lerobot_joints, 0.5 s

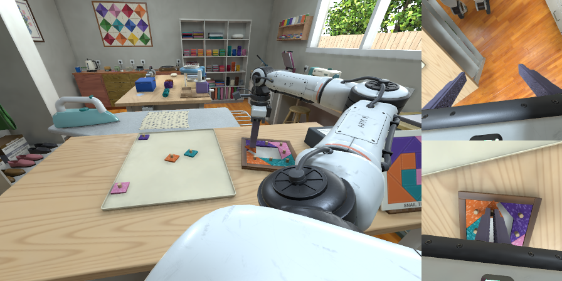R joints 68 120 -69 85 -78 92 -43, 165 -694 64, 1 1 -100, 17 -99 -1, 8. L joints 146 8 -139 44 151 -111 22, 492 182 363, 0 0 -100, 0 100 0, 128. Torso joints 401. Base. Head -68 30. Camera 104 -84 418, 32 -80 -50, -93 -37 0
{"right_j1.pos": 67.8, "right_j2.pos": 120.3, "right_j3.pos": -69.3, "right_j4.pos": 85.2, "right_j5.pos": -78.3, "right_j6.pos": 92.4, "right_j7.pos": -42.6, "right_grip.pos": 6, "left_j1.pos": 146.3, "left_j2.pos": 8.3, "left_j3.pos": -139.2, "left_j4.pos": 43.6, "left_j5.pos": 151.0, "left_j6.pos": -111.1, "left_j7.pos": 21.5, "left_grip.pos": 100, "t1.pos": 400.8, "forward.pos": 0.0, "left.pos": 0.0, "turn_left.pos": 0.0, "pan.pos": -68.0, "tilt.pos": 30.0}

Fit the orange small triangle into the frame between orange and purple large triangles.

{"right_j1.pos": 67.6, "right_j2.pos": 119.0, "right_j3.pos": -70.1, "right_j4.pos": 80.6, "right_j5.pos": -79.5, "right_j6.pos": 92.1, "right_j7.pos": -50.1, "right_grip.pos": 6, "left_j1.pos": 146.2, "left_j2.pos": 8.2, "left_j3.pos": -139.2, "left_j4.pos": 43.1, "left_j5.pos": 151.0, "left_j6.pos": -111.4, "left_j7.pos": 21.4, "left_grip.pos": 100, "t1.pos": 399.6, "forward.pos": 0.0, "left.pos": 0.0, "turn_left.pos": 0.0, "pan.pos": -68.0, "tilt.pos": 30.0}
